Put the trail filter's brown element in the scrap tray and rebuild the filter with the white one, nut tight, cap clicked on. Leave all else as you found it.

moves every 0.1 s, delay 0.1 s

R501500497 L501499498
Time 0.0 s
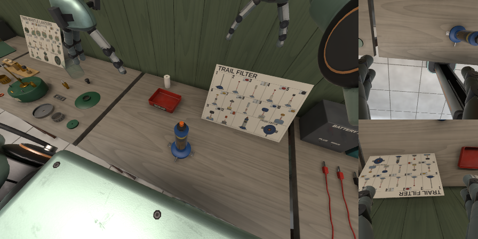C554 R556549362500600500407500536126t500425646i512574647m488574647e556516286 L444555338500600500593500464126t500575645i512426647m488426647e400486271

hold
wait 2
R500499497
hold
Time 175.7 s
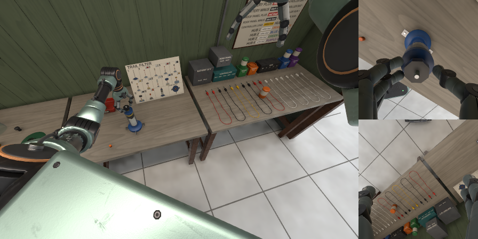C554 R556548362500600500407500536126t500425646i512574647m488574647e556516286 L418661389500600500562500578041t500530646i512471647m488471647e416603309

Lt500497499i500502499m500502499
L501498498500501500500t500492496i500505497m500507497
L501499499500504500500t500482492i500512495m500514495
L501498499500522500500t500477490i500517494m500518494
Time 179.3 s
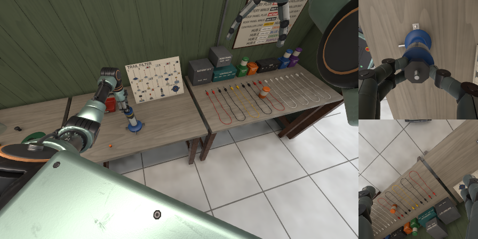C554 R556548362500600500407500536126t500425646i512574647m488574647e556516286 L418662389500600499489501599027t500522645i512478646m488477646e416603309

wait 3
L501497499
hold
L501497498
hold
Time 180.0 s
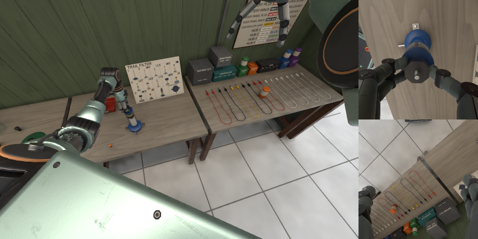C554 R556548362500600500407500536126t500425646i512574647m488574647e557516286 L418661389500600500489500599027t500522645i512478646m488477646e416603309

hold
Lt500488496i500509498m500510497
Lt500501500i500501500m500501500
L501497498500499500500t500502500i500499500m500499500
Lt500502500i500497500m500497500
L501498499t500503500i500496500m500496500
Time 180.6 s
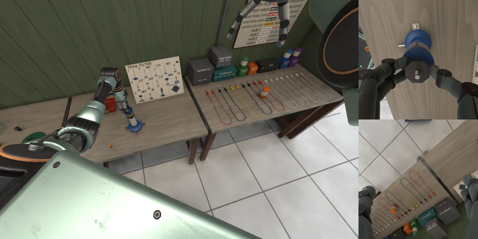C554 R556548362500600500407500536126t500425646i512574647m488574647e557516286 L418661389500600500488500599030t500524645i512477646m488476647e416603309

L501498499500496500500t500504500i500495500m500495500
L500499498500478500500t500505500i500495500
L500499498500460501500
L499499497501450501500i500498500
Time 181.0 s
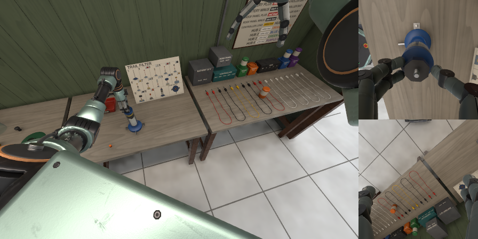C554 R556549362500600500407500536126t500425646i512574647m488574647e556516286 L418661389500600500476501597039t500528645i512472647m488471647e416603309

L500498497501447500500
L500498497500444500500
L500498498500446500500
L501499498501446500500
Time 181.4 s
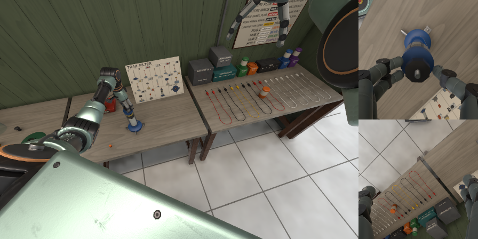C554 R556548362500600500407500536126t500425646i512574647m488574647e556516286 L418661389500600500416500554043t500530645i512470647m488470647e415603308

L501499498501446500500
L500498497500445500500
L500498497500445500500
L501498498501446500500
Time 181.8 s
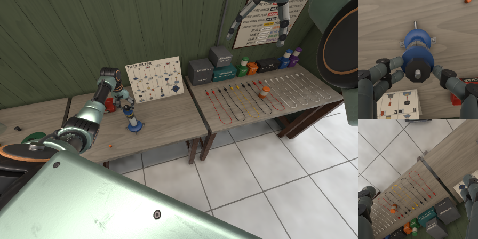C554 R556548362500600500407500536126t500425646i512574647m488574647e556516286 L418661388500600500402500479043t500530645i512470647m488470647e415603308

L501498498501446500500
L501498498500445500500
L501499498500445500500
L502499498501445500500
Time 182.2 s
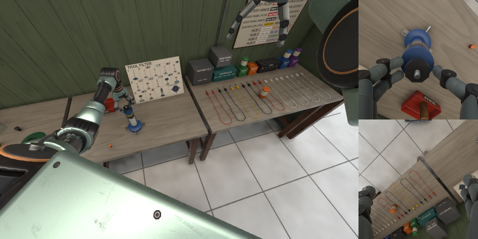C554 R556548362500600500407500536126t500425646i512574647m488574647e556516286 L418661388499600500445499416043t500530645i512470647m488470647e415603308

L502499498501446500500
L501498498501446500500
L501498499500445500500
L501498499500445500500
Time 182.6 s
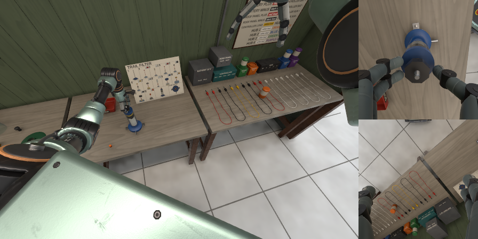C554 R556548362500600500407500536126t500425646i512574647m488574647e556516286 L418661388499600500521500402043t500530645i512470647m488470647e415604308

L501498499501445500500
L501499498501446500500
L501499498501446500500
L501498499501446500500
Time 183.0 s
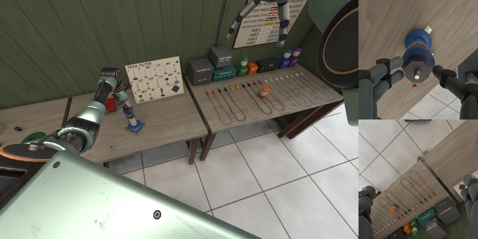C554 R556549362500600500407500536126t500425646i512574647m488574647e556516286 L418661388499600500584500446043t500530645i512470647m488470647e415603308

L501498499500446500500
L501498499500446500500
L500499499501445500500
L500499499501445500500
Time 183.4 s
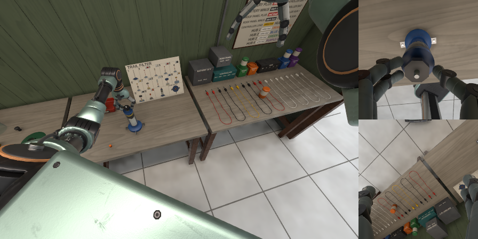C554 R556548362500600500407500536126t500425646i512574647m488574647e556516286 L418661389500600499598501520043t500530645i512470647m488470647e416603309

L500498499500450500500
L500498499500467500500
hold
hold
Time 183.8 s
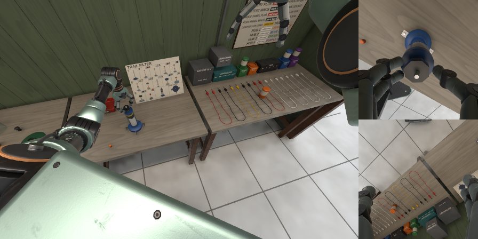C554 R556548362500600500407500536126t500425646i512574647m488574647e556516286 L418661389500600500564501577043t500530645i512470647m488470647e416603309

L501498498
Lt500497500i500504500m500504500
Lt500489500i500512500m500512500
Li500512500m500512500
Lt500498500i500502500m500502500
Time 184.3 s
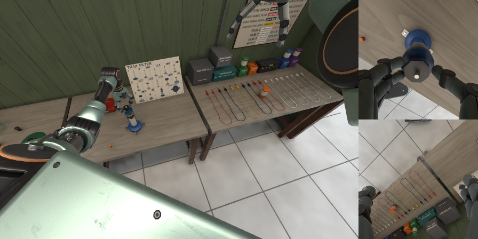C554 R556548362500600500407500536126t500425646i512574647m488574647e556516286 L418661389500600500563501578036t500527645i512474647m488474647e416603309

L501498499501501500500t500493497i500505497m500506497
L501499499t500483493i500512495m500513495
L501499499500504500500t500477490i500518493m500519493
L501498498500521500500
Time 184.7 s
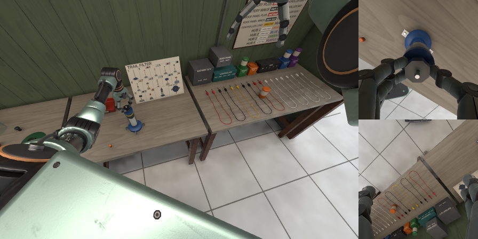C554 R556548362500600500407500536126t500425646i512574647m488574647e557516286 L418661389500600500564500577029t500523645i512477646m488477646e416603309

L501498498500540500500t500477491i500519494m500521493
L501498498500551500500
L501498498500555500500m500520493
L501498498500554500500
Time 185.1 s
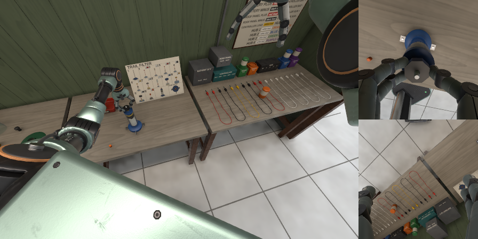C554 R556548362500600500407500536126t500425646i512574647m488574647e556516286 L418661389500600500592500539027t500522644i512478646m488477646e416603308

L501498498500555500500
L501498498500555500500
L500498498500555500500
L500498498500555500500
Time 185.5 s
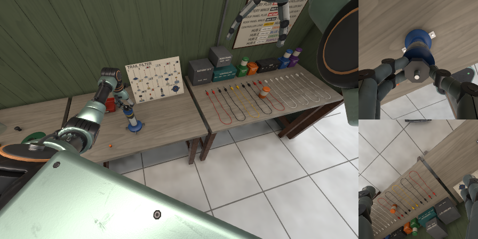C554 R556548362500600500407500536126t500425646i512574647m488574647e557516286 L418661388500600500593500463027t500522644i512478646m488477646e416604308

L500498498500555500500
L500498498500554500500
L500498498500555500500
L500498498500554500500
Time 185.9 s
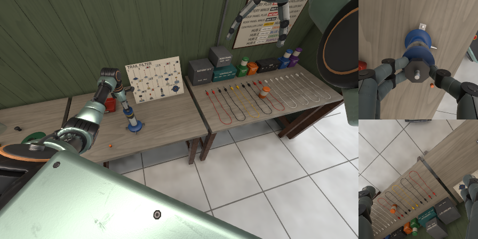C554 R556548362500600500407500536126t500425646i512574647m488574647e557516286 L418661388500600500539500408027t500522645i512478646m488477646e415604308

L500498498500554500500
L500498499500554501500
L500498499500554501500
L500498499500554500500
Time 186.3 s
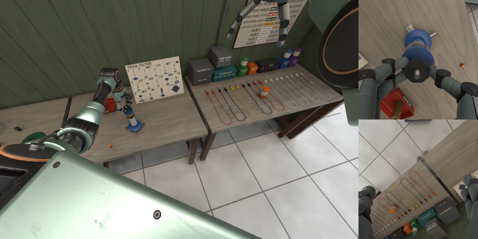C554 R556548362500600500407500536126t500425646i512574647m488574647e557516286 L418661388500600500463500407027t500522645i512478646m488478646e415603308

L500498499500554500500
L500498499500554500500
L501498499500556501500
L501498499500554501500
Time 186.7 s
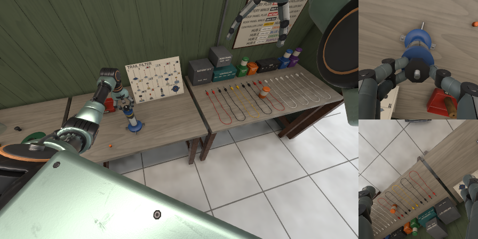C554 R556548362500600500407500536126t500425646i512574647m488574647e557516286 L418661388500600500408500461027t500522645i512478646m488478646e415603308

L501498499500555500500
L501498499500555500500
L501498499500555500500
L501498499500555501500
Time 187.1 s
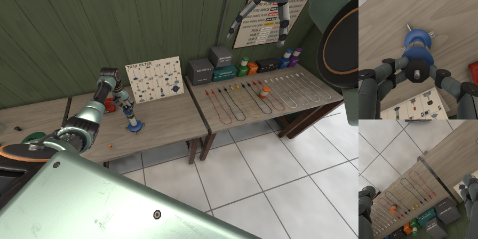C554 R556548362500600500407500536126t500425646i512574647m488574647e557516286 L418662389500600500407500537027t500522645i512478646m488478646e415603308

L501498499500555501500
L501498499500554500500
L501498499500551500500
L501498499500532500500
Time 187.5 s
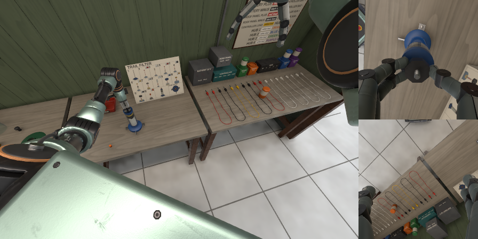C554 R556548362500600500407500536126t500425646i512574647m488574647e556516286 L418662389500600500461500592027t500522645i512478646m488478646e416603309

L501498498500513500500
hold
hold
Lt500482493i500514496m500515495
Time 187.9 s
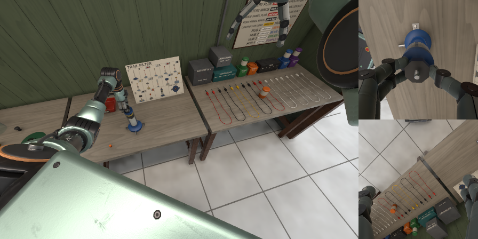C554 R556548362500600500407500536126t500425646i512574647m488574647e557516286 L418662389500600500489500599027t500522645i512478646m488478646e416603309

Lt500494498i500505499m500505499
Lt500501500i500499500m500499500
L501498498500499500500t500502500i500498500m500498500
Lt500503500i500497500m500497500
L501499499500495500500t500504500i500496500m500496500
L500499499501478500500t500505500i500495500m500495500
L500498498501460500500m500497500
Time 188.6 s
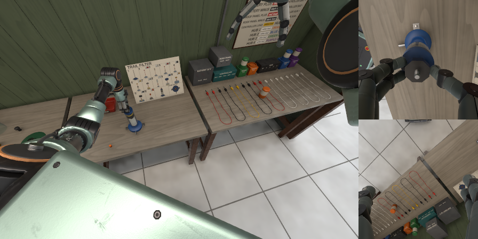C554 R556548362500600500407500536126t500425646i512574647m488574647e556516286 L418661389500600499486501599035t500526645i512474647m488474647e416603309

L500498497500449500500
L500498497500446500500
L500499498500445500500t500501500
L500499498500445500500
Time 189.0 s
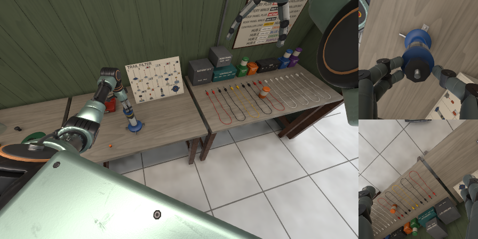C554 R556548362500600500407500536126t500425646i512574647m488574647e556516286 L418661389500600500428500570042t500530645i512471647m488471647e416603309

L500498498500445500500
L500498497500446500500
L500498497501445500500
L501498497501445500500
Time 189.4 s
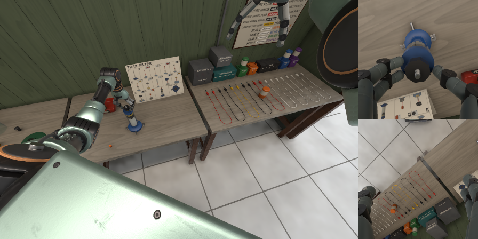C554 R556548362500600500407500536126t500425646i512574647m488574647e556516286 L418662388500600500400500499042t500530645i512471647m488471647e415603308

L501498498500446500500
L501499498500446500500
L501499498500446500500
L501498498500446500500
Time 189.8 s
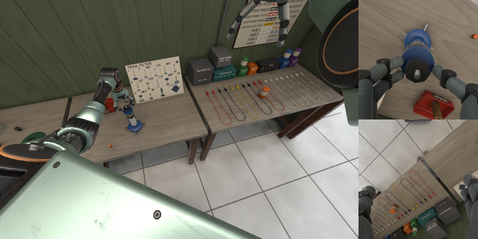C554 R556548362500600500407500536126t500425646i512574647m488574647e556516286 L418661388500600500431500428042t500530645i512471647m488471647e415603308

L501498498501446500500
L501498498501446500500
L501499498500446500500
L501498498500445500500
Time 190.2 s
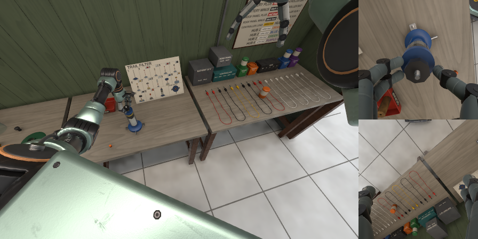C554 R556549362500600500407500536126t500425646i512574647m488574647e556516286 L418662388500600500501500400042t500530645i512471647m488471647e415604308

L502498499501446500500
L501498499501446500500
L501499499501446500500
L501499499500446500500
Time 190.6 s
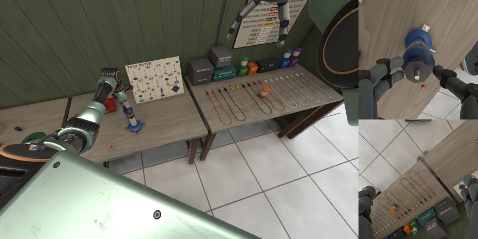C554 R556548362500600500407500536126t500425646i512574647m488574647e556516286 L418661388500600500572500431042t500530645i512471647m488471647e415604308

L501498499500445500500
L501498499501446500500
L501499499501446500500
L501499498500446500500
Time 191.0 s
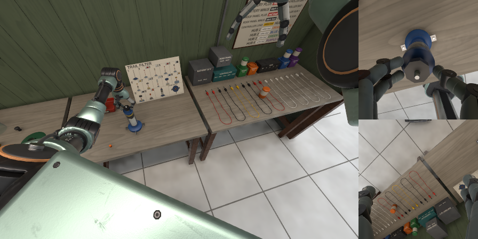C554 R556548362500600500407500536126t500425646i512574647m488574647e556516286 L418661389499600500600501502042t500530645i512471647m488471647e416603308

L501498498500446500500
L500498499501450500500
L500498499501468500500
hold
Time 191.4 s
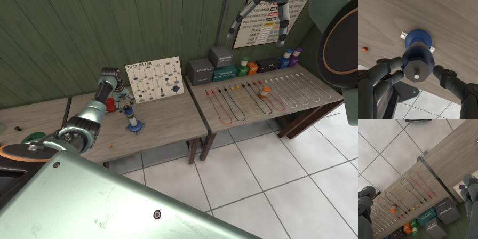C554 R556548362500600500407500536126t500425646i512574647m488574647e556516286 L418661389500600500571500570042t500530645i512471647m488471647e416603308

L501498498500498500500
hold
Lt500497500i500504500m500504500
L500499498t500489500i500512500m500512500
L500499498500501500500i500512500m500512500
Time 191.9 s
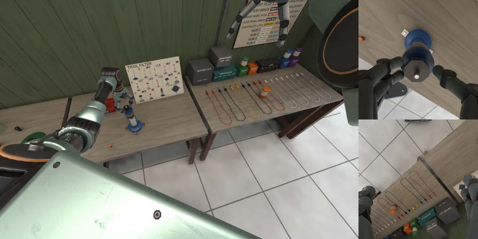C554 R556548362500600500407500536126t500425646i512574647m488574647e556516286 L418661389500600500562500578042t500530645i512471647m488471647e416603308

Lt500498501i500501500m500501500
L501498499500501500500t500496498i500503498m500504498
Lt500486494i500510496m500511495
L501499499500505500500t500477489i500518493m500519492
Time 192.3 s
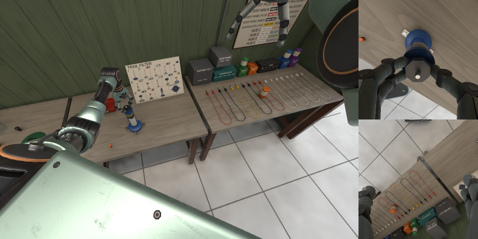C554 R556548362500600500407500536126t500425646i512574647m488574647e557516286 L418661389500600500563500577031t500525646i512476647m488476647e416603309

L501498498501523500500t500479491
L501498498501542500500t500477490i500520493m500520493
L501498498500553500500i500519494
L501497498500556500500
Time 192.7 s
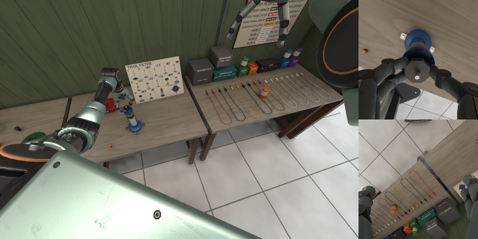C554 R556549362500600500407500536126t500425646i512574647m488574647e556516286 L418662388500600500584500555027t500522644i512478646m488478646e416604308

L501498498500556500500
L501498498500557500500
L501498498500558500500
L500498498500558500500
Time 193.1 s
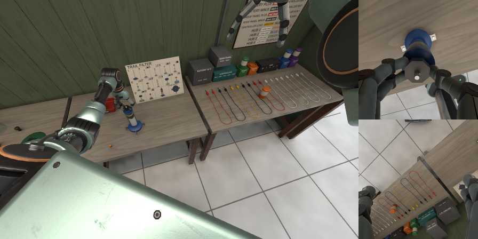C554 R556548362500600500407500536126t500425646i512574647m488574647e557516286 L418662388500600500597500478027t500522644i512478646m488478646e416604308

L500498498500557500500
L500498498500557500500
L500498498500556500500
L500498498499557500500
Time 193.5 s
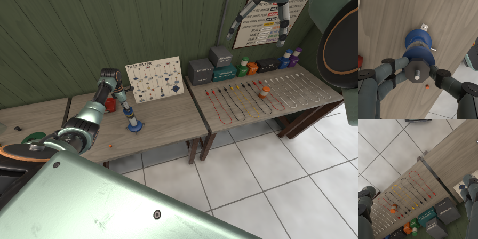C554 R556548362500600500407500536126t500425646i512574647m488574647e557516286 L418662388500600500549500413027t500522644i512478646m488478646e415604308

L500498498499558500500
L500498498500557500500
L500498498500557500500
L500498499500557501500
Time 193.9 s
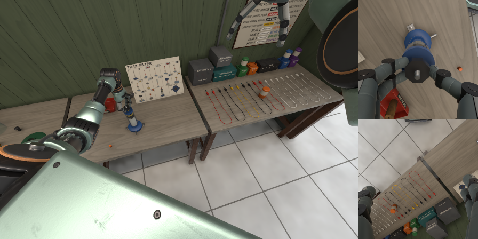C554 R556549362500600500407500536126t500425646i512574647m488574647e557516286 L418662388500600500470500405027t500522644i512478646m488478646e415603308

L501498499500557501500
L501498499500558500500
L501498499499557500500
L501498499500556500500
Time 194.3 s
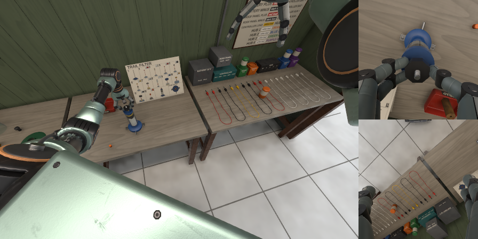C554 R556548362500600500407500536126t500425646i512574647m488574647e557516286 L418662388500600500409500458027t500522644i512478646m488478646e415603308

L501498499500557501500
L501498499500554501500
L501498498500536501500
L501498498500514500500
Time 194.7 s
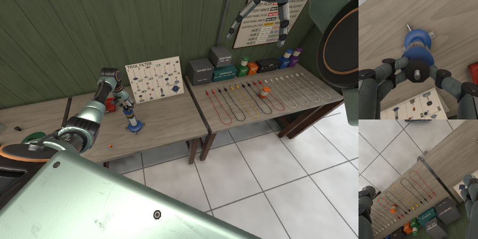C554 R556548362500600500407500536126t500425646i512574647m488574647e557516286 L418662389500600500406500535027t500522644i512478646m488478646e416603309

hold
hold
Lt500482494i500514496m500515496
Lt500494498i500505499m500505499
Lt500501500i500499500m500499500
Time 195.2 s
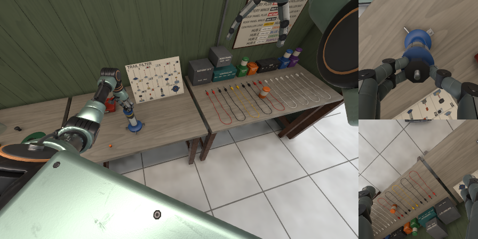C554 R556548362500600500407500536126t500425646i512574647m488574647e557516286 L418662389500600499411500545027t500523644i512478646m488478646e416603309

Lt500502500i500498500m500498500
Lt500503500i500497500m500497500
Lt500503500i500496500m500497500
Lm500497500
Li500497500
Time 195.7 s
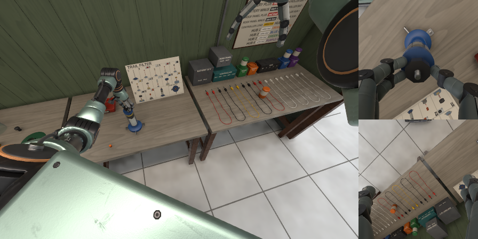C554 R556548362500600500407500536126t500425646i512574647m488574647e556516286 L418662389500600500411500546034t500526645i512475646m488474646e416603309

L500498498t500502500i500498500m500498500
Li500498500
hold
Lt500501501m500499500
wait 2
L501481499
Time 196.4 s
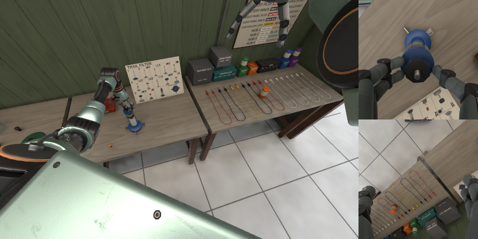C554 R556548362500600500407500536126t500425646i512574647m488574647e556516286 L418662389500600499411500546041t500530646i512471646m488471647e416603309

L499465497
L492467489500504500500
L485483479499507499500
L478506473499508499500
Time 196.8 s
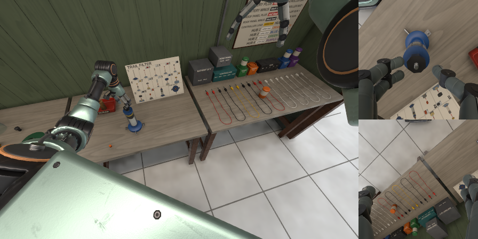C554 R556549362500600500407500536126t500425646i512574647m488574647e556516286 L416651386500600499413500549041t500530646i512471646m488471647e411601307

L474524470500507499500
L473534468499507499500
L474535467499507499500
L475534468500507499500
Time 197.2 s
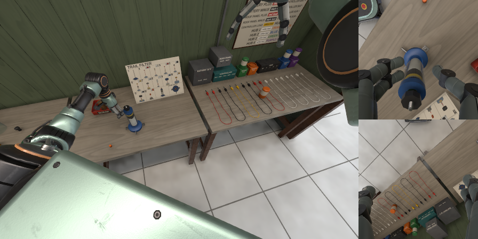C554 R556548362500600500407500536126t500425646i512574647m488574647e557516286 L405662374501600498419502558041t500530646i512471646m488471647e399601297

L475534468500507499500
L474534468499507499500
L474533469499506499500
L475536470500506500500
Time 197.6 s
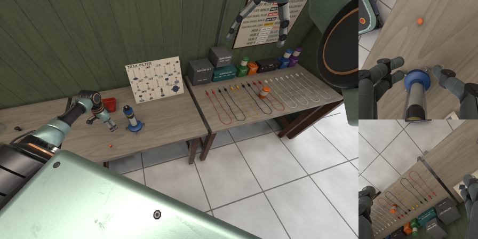C554 R556549362500600500407500536126t500425646i512574647m488574647e557516286 L394677361502600497425503566041t500530646i512471646m488471647e390599286

L477538472500507500500
L482543477500507499500
L487544484500507499500
L493540490500506500500
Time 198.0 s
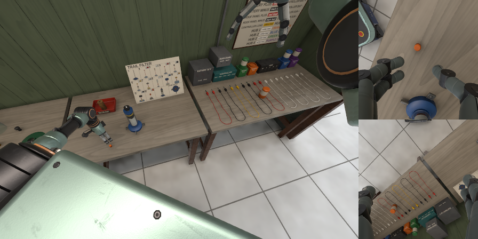C554 R557549362500600500407500536126t500425646i512574647m488574647e557516287 L385694351503600497432505573041t500530646i512471646m488471647e389601281

L498530495500504500500
L500516497500502500500
L500504498500501501500
hold
